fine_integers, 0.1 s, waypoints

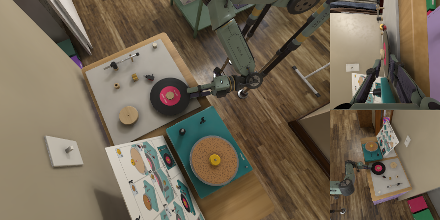R 781 -88 34, 76 -63 -12, -9 8 -99, 22. Base. Camera 1047 31 683, -19 -22 -96, -67 75 -4
78106,-8806,3350,-8513,18161,-16034,2186,0,0,0

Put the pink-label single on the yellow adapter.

78108,-8800,3334,-8591,18249,-15983,1184,13,10,-1
